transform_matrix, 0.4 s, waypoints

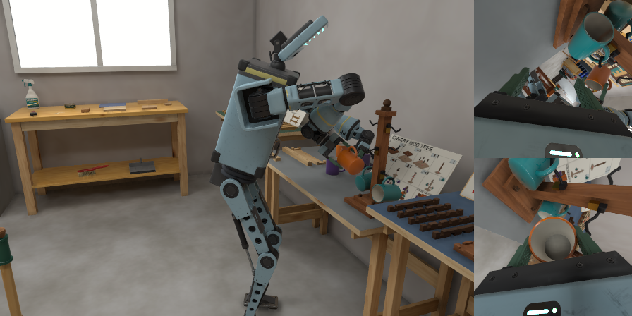R 392 -53 234, 79 -22 -57, 61 16 78, 78. L 457 199 132, -34 -81 -49, 27 -58 77, 90. Base. Camera 221 -1629 706, -19 94 -29, 98 20 0
right matrix: 0.080 0.605 0.792 0.392 0.962 0.162 -0.221 -0.053 -0.262 0.779 -0.569 0.234; gripper: 0.078
left matrix: 0.901 0.274 -0.337 0.457 -0.125 -0.580 -0.805 0.199 -0.416 0.767 -0.488 0.132; gripper: 0.090
base: 0.000 0.000 0.000

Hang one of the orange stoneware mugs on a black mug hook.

right matrix: 0.035 0.598 0.801 0.408 0.942 0.247 -0.225 -0.044 -0.333 0.763 -0.555 0.227; gripper: 0.068
